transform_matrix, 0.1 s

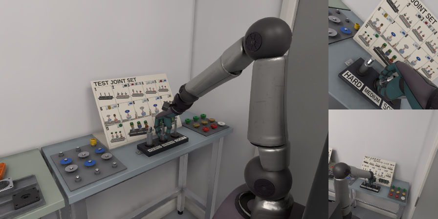R 504 -92 32, 0 0 -100, 100 -5 0, 17, tips 15 31 124, 24 63 125, 6 63 124, -10 43 56, -22 42 51. Base. Camera -28 547 428, 61 -73 -32, -76 -64 3
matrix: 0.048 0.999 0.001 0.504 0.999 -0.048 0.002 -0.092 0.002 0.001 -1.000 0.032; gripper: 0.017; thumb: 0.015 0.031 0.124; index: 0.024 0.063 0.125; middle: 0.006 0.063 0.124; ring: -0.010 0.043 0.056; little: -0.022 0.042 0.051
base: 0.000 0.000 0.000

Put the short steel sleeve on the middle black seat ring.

matrix: 0.048 0.999 0.001 0.504 0.999 -0.048 0.002 -0.093 0.002 0.001 -1.000 0.033; gripper: 0.016; thumb: 0.015 0.030 0.124; index: 0.024 0.064 0.125; middle: 0.006 0.064 0.124; ring: -0.010 0.042 0.056
